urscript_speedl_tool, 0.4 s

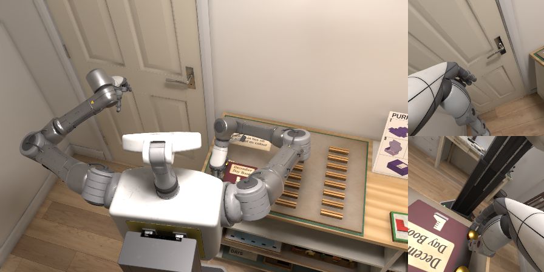R -11 1430 929, 1 100 0, -37 0 -93, 18, tips 16 33 134, 25 68 136, 6 67 135, -11 46 61. L -413 1126 1128, 0 100 0, -15 0 -99, 104, tips 9 10 133, 25 -112 135, 7 -113 135, -11 -113 131. Base. Camera 1523, -5 78 63, 100 6 0

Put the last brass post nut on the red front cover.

speedl(in_tool([0.005, -0.002, 0.003, 0.01, 0.00, 2.13]), a=5) # right
rq_move(248) # right
set_thumb([0.000, 0.002, 0.000]) # right
set_index([0.000, 0.000, 0.000]) # right
set_middle([0.000, 0.000, 0.000]) # right
set_ring([0.000, 0.000, 0.000]) # right
speedl(in_tool([0.000, 0.000, 0.000, 0.00, 0.00, 0.00]), a=5) # left
rq_move(0) # left
set_thumb([0.000, 0.000, 0.000]) # left
set_index([0.000, 0.000, 0.000]) # left
set_middle([0.000, 0.000, 0.000]) # left
set_ring([0.000, 0.000, 0.000]) # left
set_base([0.000, 0.000, 0.000])
